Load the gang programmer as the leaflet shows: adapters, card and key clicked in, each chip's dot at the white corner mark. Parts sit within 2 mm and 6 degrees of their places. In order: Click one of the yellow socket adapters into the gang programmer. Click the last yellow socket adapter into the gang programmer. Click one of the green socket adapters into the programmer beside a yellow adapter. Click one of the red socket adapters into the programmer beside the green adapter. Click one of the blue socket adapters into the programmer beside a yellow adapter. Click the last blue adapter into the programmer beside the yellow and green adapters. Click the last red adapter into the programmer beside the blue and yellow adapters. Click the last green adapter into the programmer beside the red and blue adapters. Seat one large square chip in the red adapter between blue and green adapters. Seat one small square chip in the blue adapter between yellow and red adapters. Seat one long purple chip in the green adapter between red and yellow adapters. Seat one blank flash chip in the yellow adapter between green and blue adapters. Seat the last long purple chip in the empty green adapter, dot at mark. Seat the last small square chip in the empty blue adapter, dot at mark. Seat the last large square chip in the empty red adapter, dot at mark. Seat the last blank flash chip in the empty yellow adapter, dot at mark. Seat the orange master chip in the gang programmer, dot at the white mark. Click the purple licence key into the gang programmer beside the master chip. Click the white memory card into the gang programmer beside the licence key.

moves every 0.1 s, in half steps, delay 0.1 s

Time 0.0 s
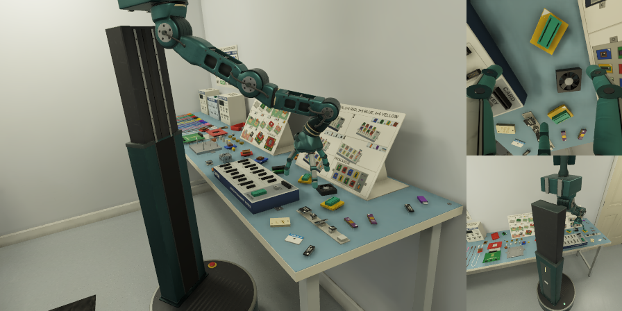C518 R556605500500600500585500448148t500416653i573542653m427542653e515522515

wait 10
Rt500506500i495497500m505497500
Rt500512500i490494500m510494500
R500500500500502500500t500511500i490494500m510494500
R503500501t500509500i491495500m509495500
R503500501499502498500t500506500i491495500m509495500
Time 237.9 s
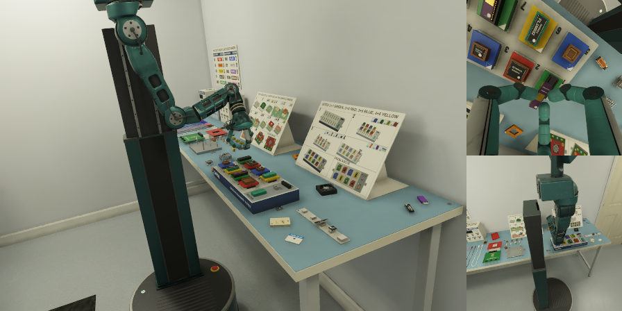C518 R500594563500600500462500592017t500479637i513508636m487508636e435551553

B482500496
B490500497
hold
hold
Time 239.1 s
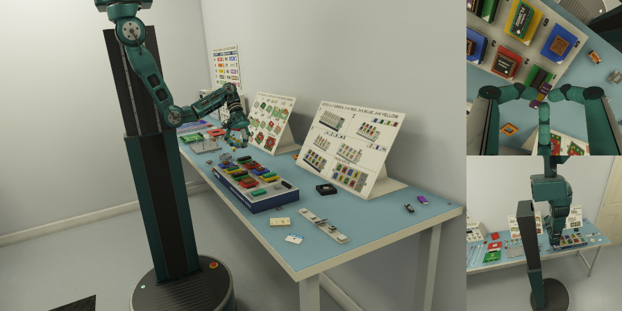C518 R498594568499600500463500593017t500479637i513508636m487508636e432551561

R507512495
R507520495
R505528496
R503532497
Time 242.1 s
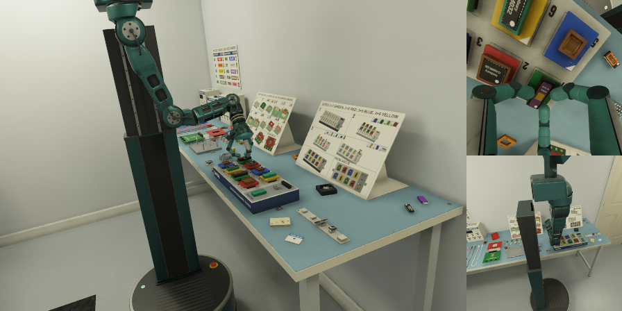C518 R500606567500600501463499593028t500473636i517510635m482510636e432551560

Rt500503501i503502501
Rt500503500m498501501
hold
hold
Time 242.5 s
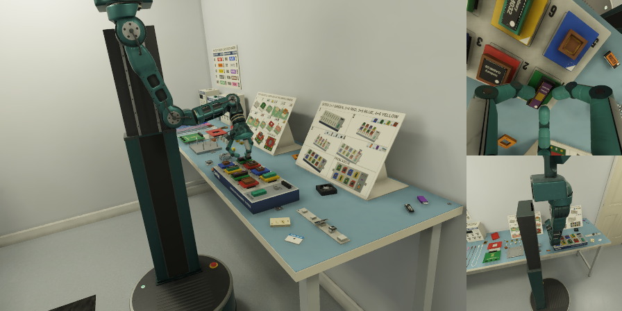C518 R500606567500600501463499593031t500475637i520512636m480512636e432551560

R500486500t500501500
R502472499502502499500
R515472499508514493500
R527480499516530486500
R543486496525544481500
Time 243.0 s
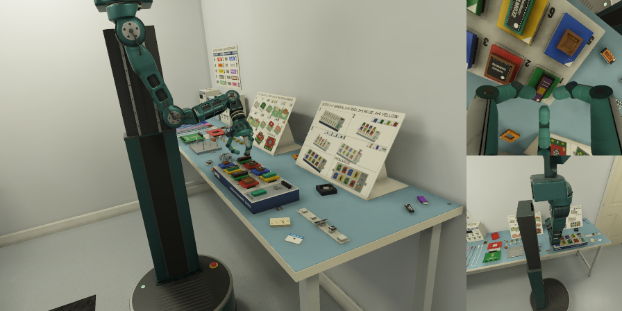C518 R501602567502600504467497594031t500476637i520512636m480512637e432551560

R554490490532556476500
R557492482533562474500
R557492474531564474500
R554490466530564477500
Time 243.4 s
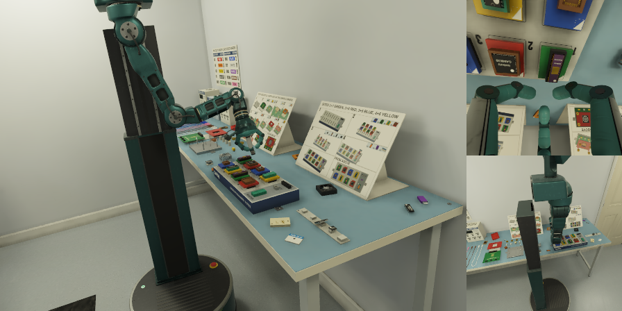C518 R513599565525595520504479598031t500476637i520512636m480512637e435550557

R552488461531564479500
R549488453529566479500
R547488446528566482500
R540488439528568482500
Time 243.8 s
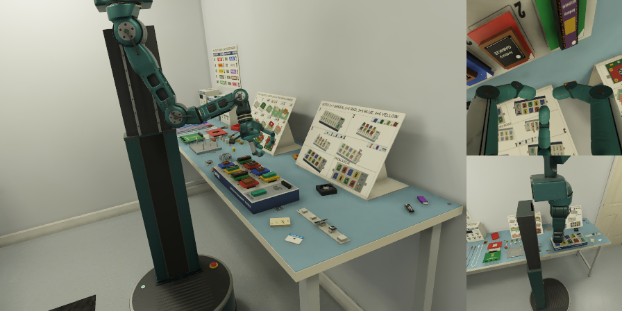C518 R525597556551583521543454577031t500476637i520512636m480512637e438549554

R534488433528568484500
R528490427527570486500
R522492424527570486500
R514494423528570488500
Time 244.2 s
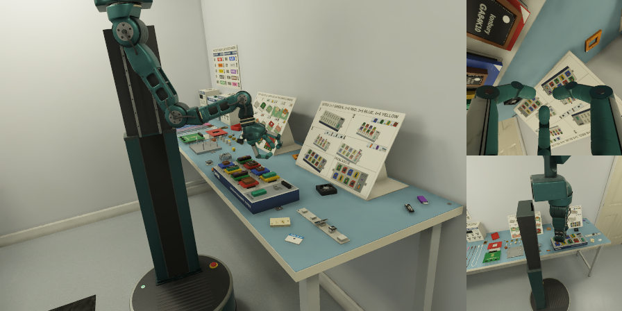C518 R533594541568573506567435536031t500476637i520512636m480512637e440549549

R506496420526570491500
R500498420526570491500
R494502422527570493500
R486504422528570495500
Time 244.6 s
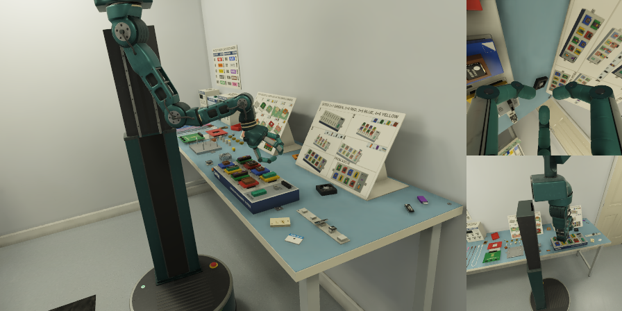C518 R535593523571568483566427484031t500476637i520512636m480512637e442548545

R478506425528570496500
R473508429529568498500
R468510433529568498500
R464512438531570498500
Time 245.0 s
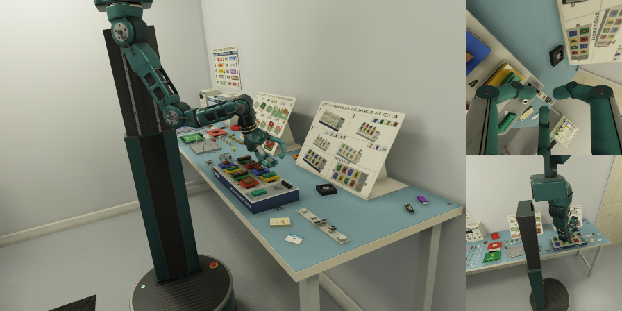C518 R530594506558572463543434438031t500476637i520512636m480512637e442547540

R459512444532570500500
R455512450533568503500
R455514456533566503500
R454514465535566503500
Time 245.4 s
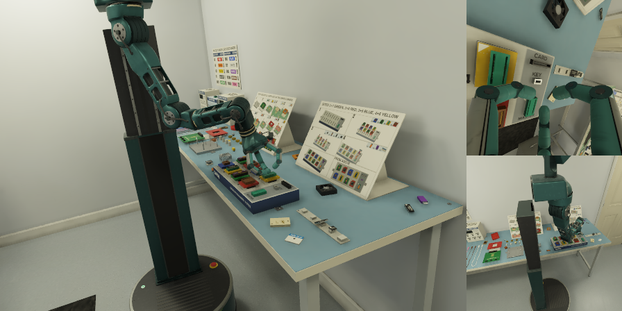C518 R520597493536582456502452412031t500476637i520512636m480512637e442546534

R454512471535566505500
R454510478536564507500
R456508483538564506500
R461504490538562506500
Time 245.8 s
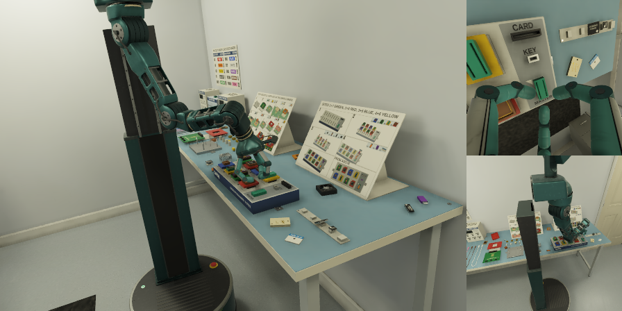C518 R510601487514594468458476413031t500476637i520512636m480512637e441545529

R465502495538556506500
R472500499531546504500
R479498501525536504500
R487498500516522503500
